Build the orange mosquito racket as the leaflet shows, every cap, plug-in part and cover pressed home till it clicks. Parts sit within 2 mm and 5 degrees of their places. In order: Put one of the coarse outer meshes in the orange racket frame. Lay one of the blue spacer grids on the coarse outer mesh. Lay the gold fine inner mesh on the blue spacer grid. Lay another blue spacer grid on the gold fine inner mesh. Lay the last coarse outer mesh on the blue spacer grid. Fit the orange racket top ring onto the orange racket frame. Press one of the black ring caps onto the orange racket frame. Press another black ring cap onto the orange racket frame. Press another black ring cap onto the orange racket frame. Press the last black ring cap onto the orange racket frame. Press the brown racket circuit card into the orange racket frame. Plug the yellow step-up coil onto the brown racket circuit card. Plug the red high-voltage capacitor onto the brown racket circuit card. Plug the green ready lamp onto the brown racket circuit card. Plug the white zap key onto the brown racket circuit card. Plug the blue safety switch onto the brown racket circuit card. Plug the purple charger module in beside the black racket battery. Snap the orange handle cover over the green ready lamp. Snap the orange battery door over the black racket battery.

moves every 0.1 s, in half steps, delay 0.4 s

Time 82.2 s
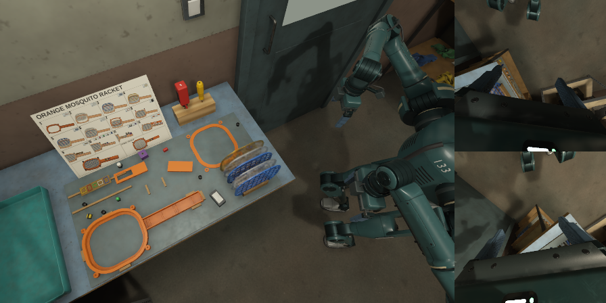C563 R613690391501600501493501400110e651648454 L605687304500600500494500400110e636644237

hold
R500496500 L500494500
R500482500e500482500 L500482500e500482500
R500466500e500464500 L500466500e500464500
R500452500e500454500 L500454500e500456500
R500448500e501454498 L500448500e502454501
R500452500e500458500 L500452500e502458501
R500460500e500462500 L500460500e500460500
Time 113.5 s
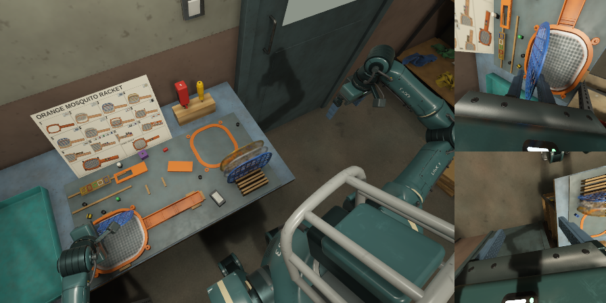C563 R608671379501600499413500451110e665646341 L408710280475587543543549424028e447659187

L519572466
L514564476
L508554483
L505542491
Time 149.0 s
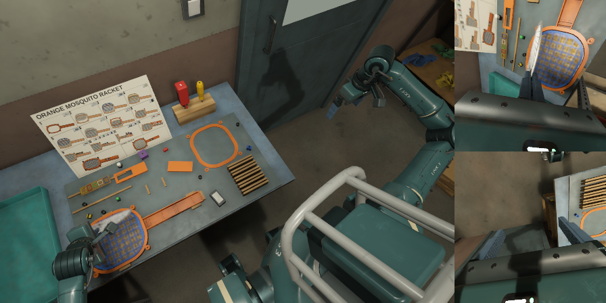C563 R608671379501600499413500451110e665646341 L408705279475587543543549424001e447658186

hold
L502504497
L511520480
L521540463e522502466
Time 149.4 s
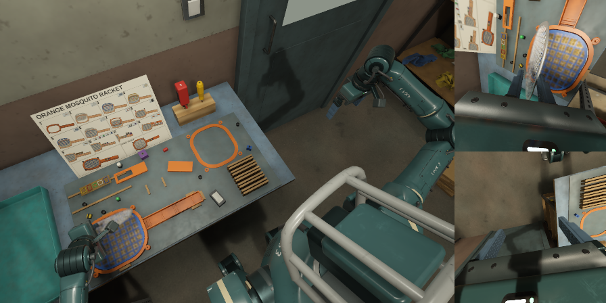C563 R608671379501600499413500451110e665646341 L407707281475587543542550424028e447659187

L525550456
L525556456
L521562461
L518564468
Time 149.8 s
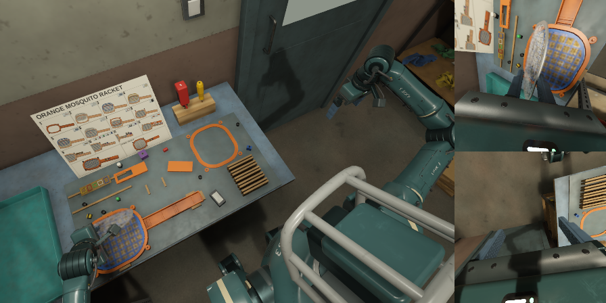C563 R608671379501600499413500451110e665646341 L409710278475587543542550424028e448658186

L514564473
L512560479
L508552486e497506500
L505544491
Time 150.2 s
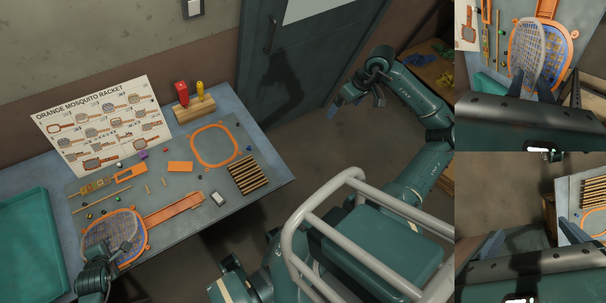C563 R608671379501600499413500451110e664646341 L414723269474587543542550424028e454657178

L501532496
L502522497498500499500
L504510495
L505502491
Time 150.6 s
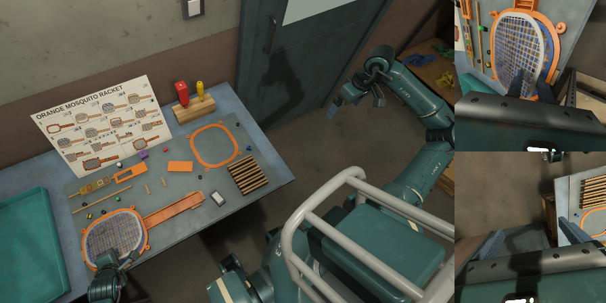C563 R608671379501600499413500451110e665646341 L416735265475587543542550424028e454657177

L506498487
L506494487
L507480488
L506468489
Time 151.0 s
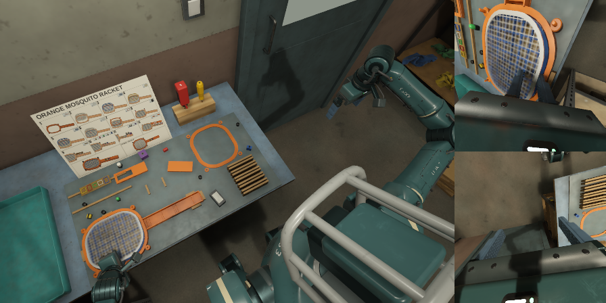C563 R608671379501600499413500451110e665646341 L417740264475587543542549424028e453657178

L506468492
L502474494
L501486498
L501496498
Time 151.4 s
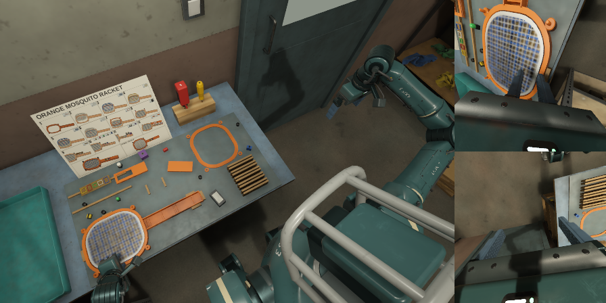C563 R608671379501600499413500451110e665646341 L418736261475587543542549424028e456656176

hold
hold
hold
L517494521498500499500
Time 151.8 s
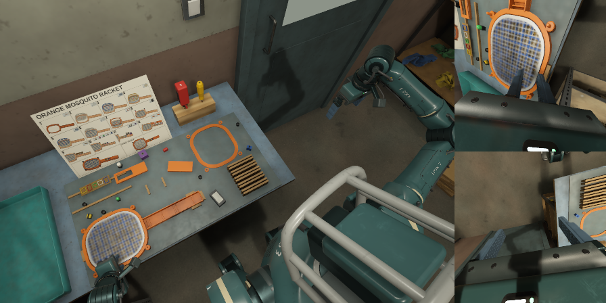C563 R608671379501600499413500451110e665646341 L419732260475587543542549424028e459655173

L538490543494500498500
L556492562491500495500
L565494572491500495500
L568496575491500495500
L570496576489500494500
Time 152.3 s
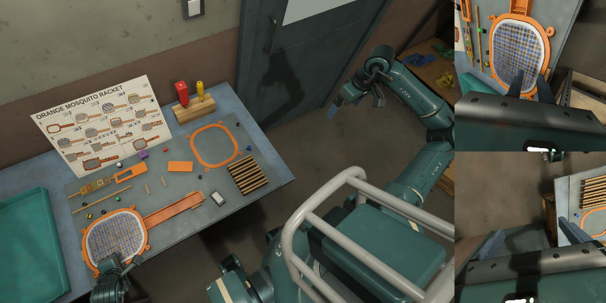C563 R608671379501600499413500451110e665646341 L421731263476588542543548424028e458655174

L570498576489500494500
L569498577489500494500
L568498575489500494500
L568498575491500495500e471514617
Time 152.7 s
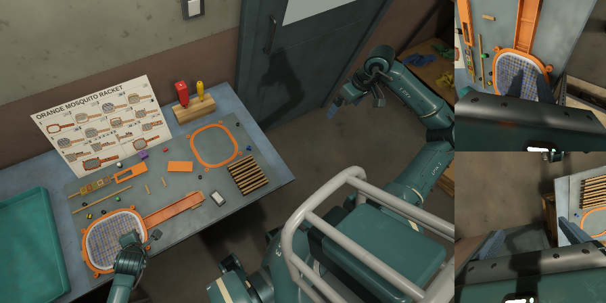C563 R608671379501600499413500451110e665646341 L435730279479591535545541420028e448659186

L569498577491500495500
L569500577489500494500
L570502576491500493500
L571502574491500493500
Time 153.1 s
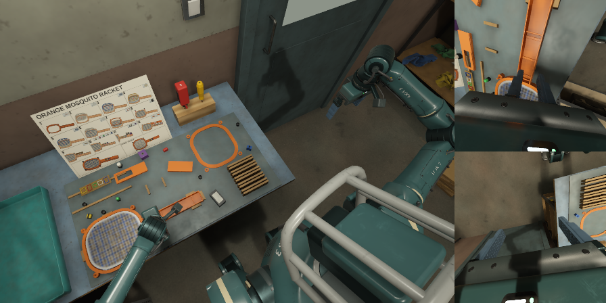C563 R608671379501600499413500451110e665646341 L450730296483595528546532418028e437664208

L572502577489500494500
L570504576491500495500
L570506576491500495500
L570506576491500495500e547504601
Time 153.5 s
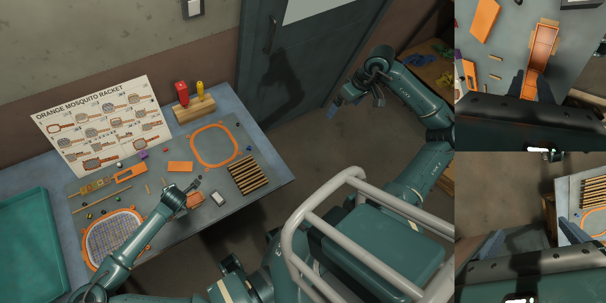C563 R608671379501600499413500451110e665646341 L465730314488597521548524416028e434667235

L570506576491500493500e555500597
L568506575491500493500e562504590
L570506576491500495500
L570506576491500495500
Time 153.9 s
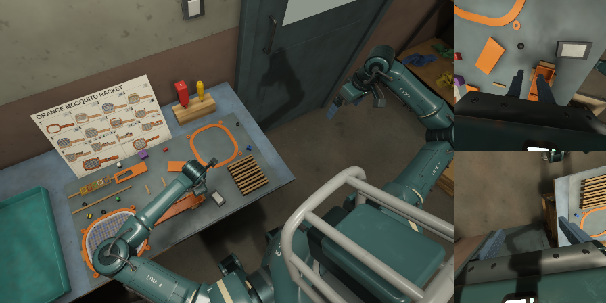C563 R608671379501600499413500451110e665646341 L480731331491599513549515414028e441669260

L567508573492500494500
L561512568494500495500
L543522549495500496500
L525530527
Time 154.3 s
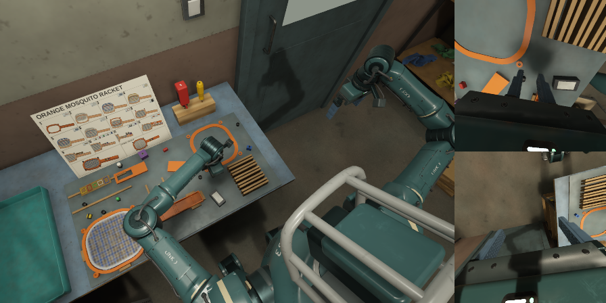C563 R608671379501600499413500451110e665646341 L495732348496600505550506414028e454670281

L507522511
hold
hold
hold
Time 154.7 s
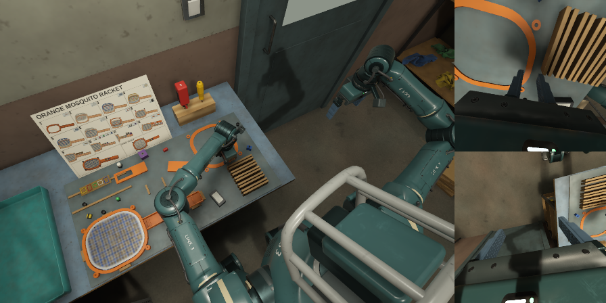C563 R608671379501600499413500451110e665646341 L506736361500600499550499414028e471672295

hold
L500514500
L500530500
L502536501
L499532502
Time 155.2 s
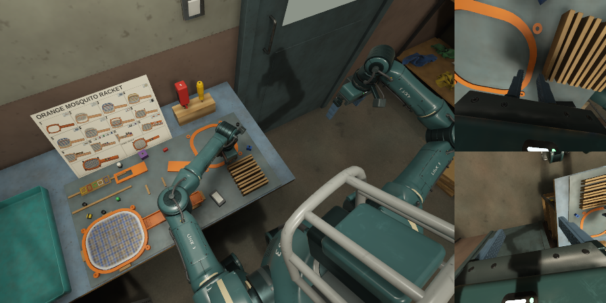C563 R608671379501600499413500451110e665646341 L507738362499600500550500413028e473674296

L500526500500502500500
L500520500
L500510500500500500500
hold
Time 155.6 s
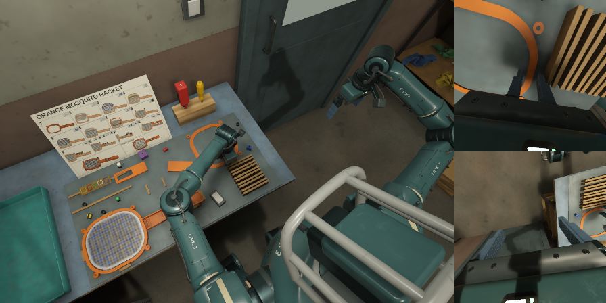C563 R608671379501600499413500451110e665646341 L507744362500600500550500413028e474676296

hold
L500500500500500500472
hold
hold
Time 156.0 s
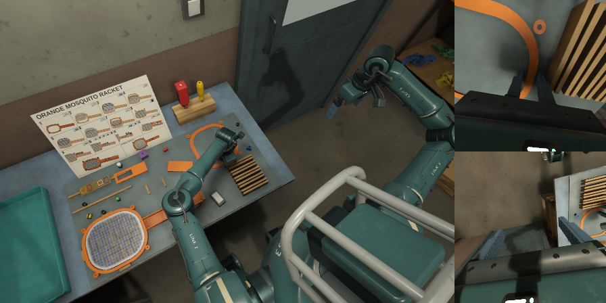C563 R608671379501600499413500451110e665646341 L507747362500600500550500413028e475678296

hold
hold
hold
hold
hold
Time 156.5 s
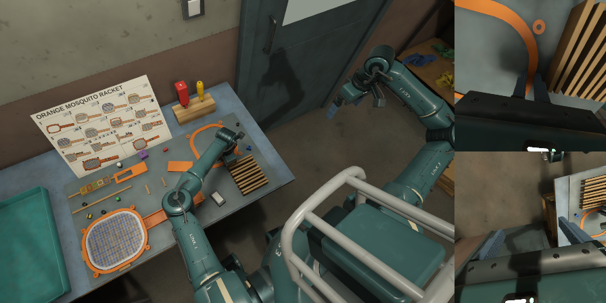C563 R608671379501600499413500451110e665646341 L507747362500600500550500413015e475678296

L500474500
L497448498500498500500
L480434484500488500500
L464434469500478500500
L448454456500470500500
L439482449498466499500
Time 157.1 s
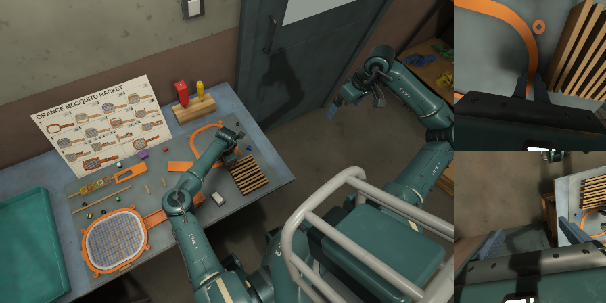C563 R608671379501600499413500451110e665646341 L507745362500600500550500413014e475677296

L435496443498464499500
L433500442500464500500
L433500442499462502500
L437500445497462500500
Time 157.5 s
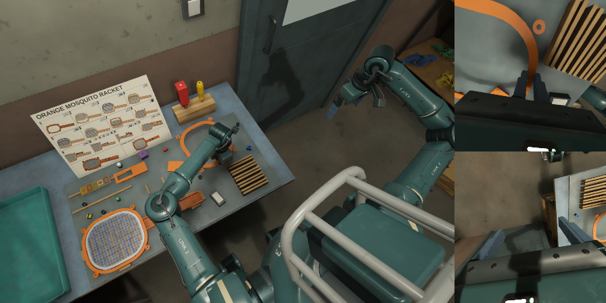C563 R608671379501600499413500451110e665646341 L500732356499600500562501422014e464671290

L435500446500464500500
L434500445500464500500
L433500442500462500500
L435500443500462500500
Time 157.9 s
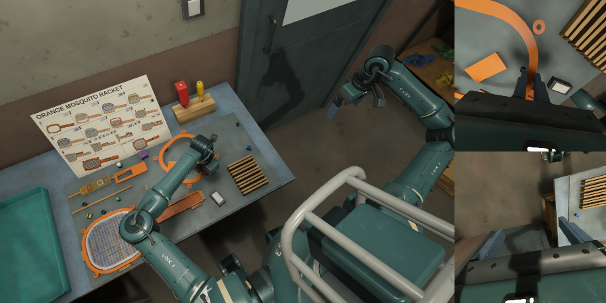C563 R608671379501600499413500451110e665646341 L485732343500600500581500442014e451671277

L435500446500464500500
L434500445497464500500
L435500443497464500500
L437500445500462500500
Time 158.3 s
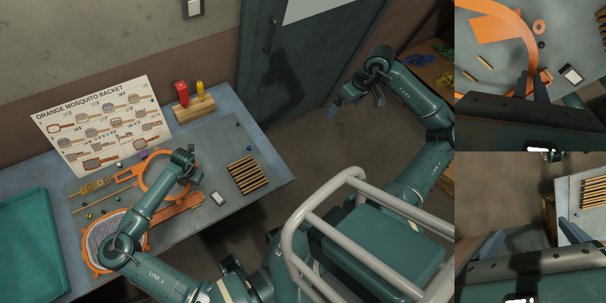C563 R608671379501600499413500451110e665646341 L471732330500600500595500468014e442671262

L435500443500462500500
L432500444500464500500
L434500445500464500500
L435500443499462502500
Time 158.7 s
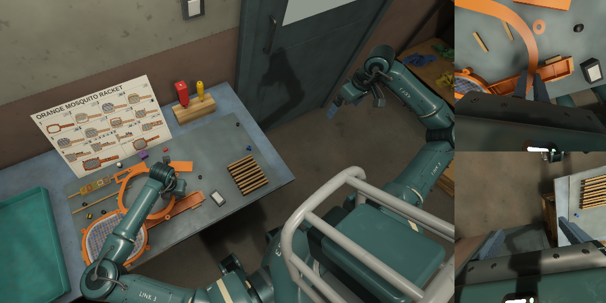C563 R608671379501600499413500451110e665646341 L457732317500600499600500495014e436670246

L438500446499464502500
L442504451499468502500
L456518462500476500500
L473528476500484500500
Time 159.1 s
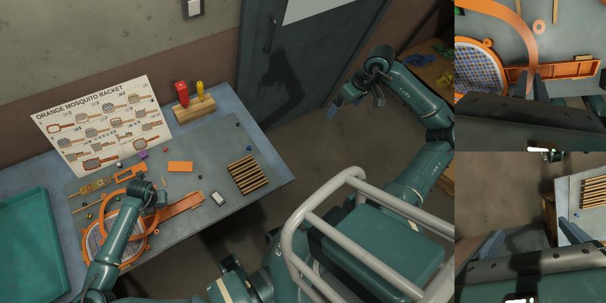C563 R608671379501600499413500451110e665646341 L443732304500600500597500523014e434669231

L487520490
hold
L500500500
hold
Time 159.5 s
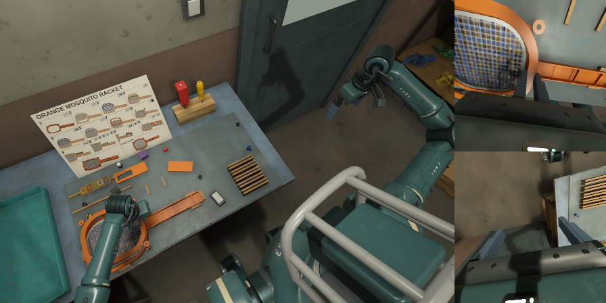C563 R608671379501600499413500451110e665646341 L431733293500600500589500546014e435667220

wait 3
L500510500
L498518499499498502500
L498520499
L500516500
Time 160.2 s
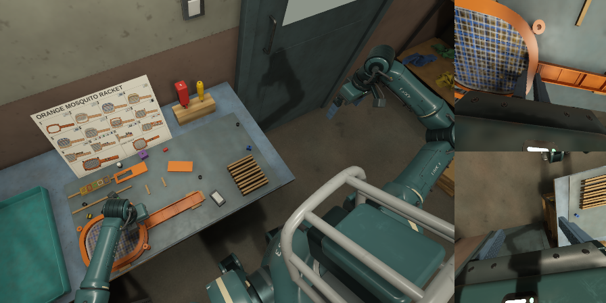C563 R608671379501600499413500451110e665646341 L430736292500600499587501549014e435668219

L500514500
L500514500
L500514500
L500514500
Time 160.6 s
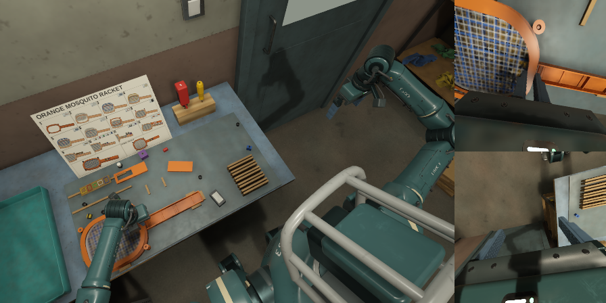C563 R608671379501600499413500451110e665646341 L429739292499600499587501549014e435669220

L500508500
hold
hold
L500492500
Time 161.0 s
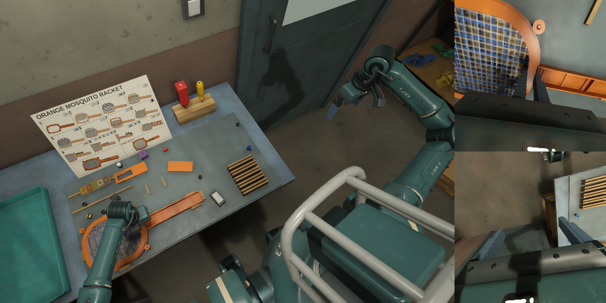C563 R608671379501600499413500451110e665646341 L429742292499600499587501549014e435670220

L500482500
L500474500e498486499
L500474500
L500478500
L500484500
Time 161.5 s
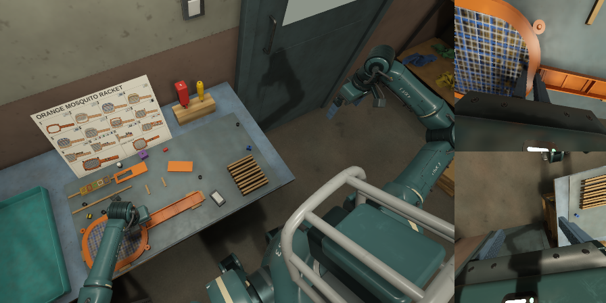C563 R608671379501600499413500451110e665646341 L429742292499600499587501549014e435670220

L500490500
hold
hold
hold
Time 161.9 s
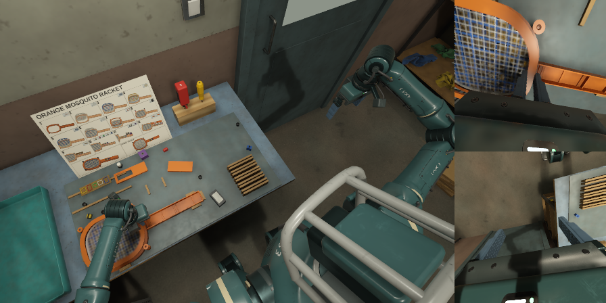C563 R608671379501600499413500451110e665646341 L430737292499600499587501549014e435668220

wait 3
L500508500
L499518502
L499520502
L500516500
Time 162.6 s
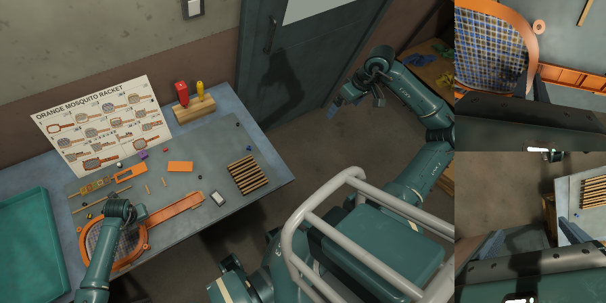C563 R608671379501600499413500451110e665646341 L430736292499600499587501549014e435667219

L500514500
L500514500
L500514500
L500512500
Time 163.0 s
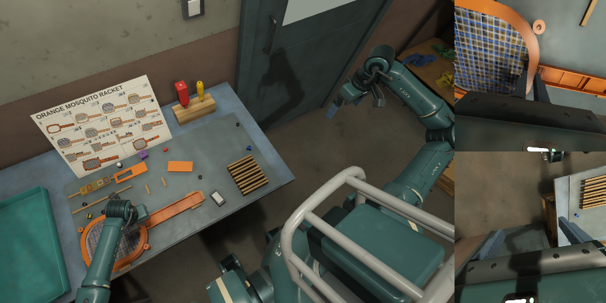C563 R608671379501600499413500451110e665646341 L429739292499600499587501549014e435668220

L500508500
hold
hold
L500492500
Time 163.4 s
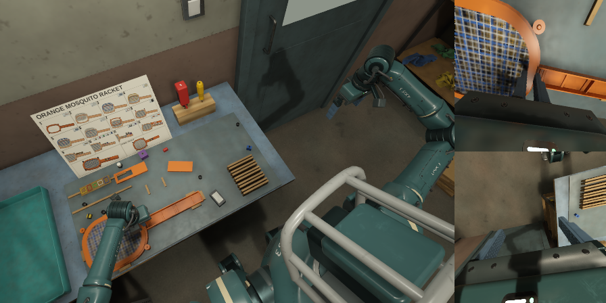C563 R608671379501600499413500451110e665646341 L429742292499600499587501549014e435669220

L500480500
L500474500
L500474500
L500478500
L500482500
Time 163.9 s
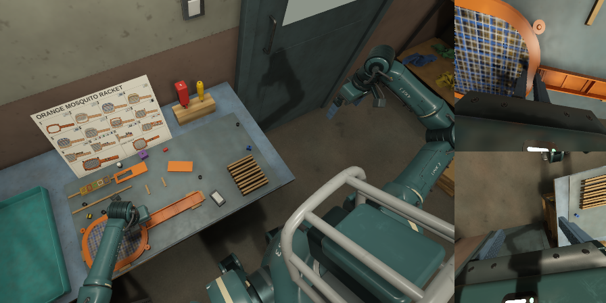C563 R608671379501600499413500451110e665646341 L429742292499600499587501549014e435669220

hold
hold
hold
hold
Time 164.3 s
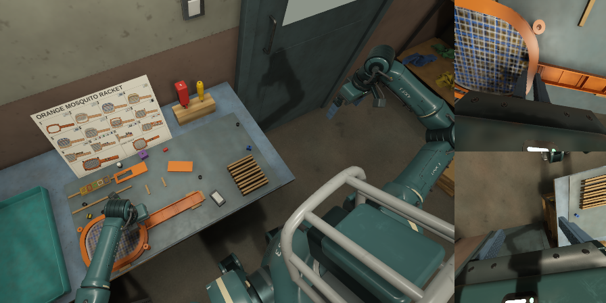C563 R608671379501600499413500451110e665646341 L429737292499600499587501549014e435668220

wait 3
L498508499
L498518499498500499500
L500520500
L500516500
